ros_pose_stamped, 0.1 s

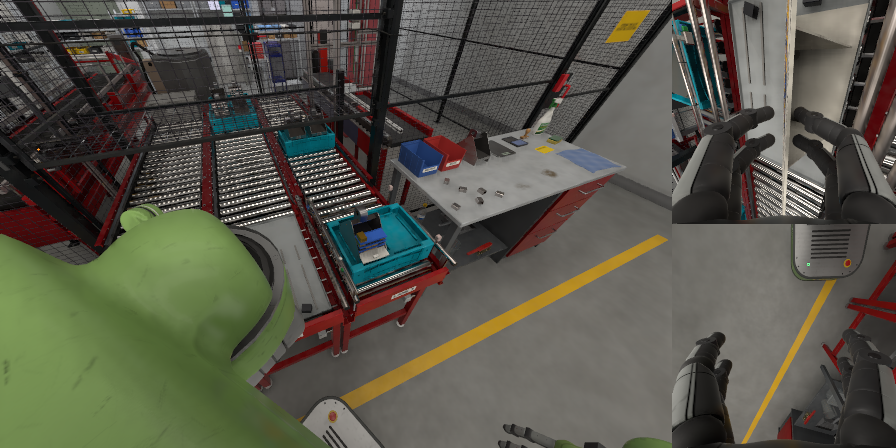R 355 -291 198, 0 0 -100, 0 100 0, 126, tips 18 -74 147, 18 74 147, -18 74 147, -18 -74 147. L 161 691 231, 45 -21 -87, -79 37 -49, 21, tips 18 18 147, 18 -19 146, -18 -18 147, -18 19 146. Base. Head 43 46. Camera 90 58 887, 51 47 -72, 68 -73 0
right_pose: {position: {x: 0.3546, y: -0.2908, z: 0.1982}, orientation: {x: 0.000, y: -1.000, z: 0.000, w: 0.001}}
right_gripper: {position: 0.1261}
right_thumb: {thumb_x: 0.0184, thumb_y: -0.0738, thumb_z: 0.1467}
right_index: {index_x: 0.0184, index_y: 0.0737, index_z: 0.1467}
right_middle: {middle_x: -0.0184, middle_y: 0.0737, middle_z: 0.1467}
right_ring: {ring_x: -0.0184, ring_y: -0.0737, ring_z: 0.1467}
left_pose: {position: {x: 0.1614, y: 0.6911, z: 0.2306}, orientation: {x: -0.520, y: 0.815, z: -0.214, w: 0.137}}
left_gripper: {position: 0.0209}
left_thumb: {thumb_x: 0.0183, thumb_y: 0.0181, thumb_z: 0.1468}
left_index: {index_x: 0.0184, index_y: -0.0188, index_z: 0.1463}
left_middle: {middle_x: -0.0184, middle_y: -0.0182, middle_z: 0.1466}
left_ring: {ring_x: -0.0184, ring_y: 0.0187, ring_z: 0.1463}
base: {forward: 0.0000, left: 0.0000, turn_left: 0.000}
head: {pan: 0.750, tilt: 0.799}

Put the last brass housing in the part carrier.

right_pose: {position: {x: 0.3545, y: -0.2908, z: 0.1983}, orientation: {x: 0.000, y: -1.000, z: 0.000, w: 0.001}}
left_gripper: {position: 0.0130}
left_thumb: {thumb_x: 0.0183, thumb_y: 0.0131, thumb_z: 0.1468}
left_index: {index_x: 0.0184, index_y: -0.0148, index_z: 0.1463}
left_middle: {middle_x: -0.0184, middle_y: -0.0132, middle_z: 0.1466}
left_ring: {ring_x: -0.0184, ring_y: 0.0147, ring_z: 0.1463}
base: {forward: 0.0000, left: -0.0001, turn_left: 0.000}
